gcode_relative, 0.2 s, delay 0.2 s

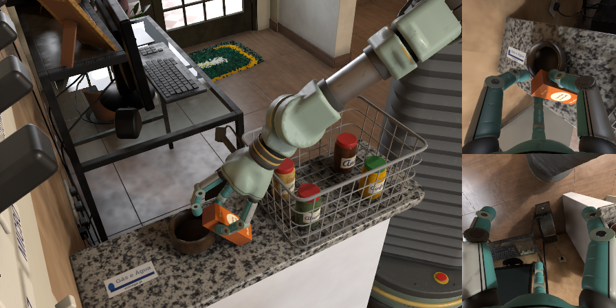R 378 61 277, 0 0 -100, 0 100 0, 142, tips 0 -82 147, 71 41 147, -71 41 147. L 495 745 93, 57 27 -78, 9 -96 -27, 40, tips 0 27 147, 23 -13 146, -26 -16 147. Camera 264 1239 683, 27 -72 -64, -95 -31 -5

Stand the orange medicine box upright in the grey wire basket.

T2 G91 G1 X-4.7 Y-2.9 Z1.4 A-1.0 B1.7 C1.1 S36.5
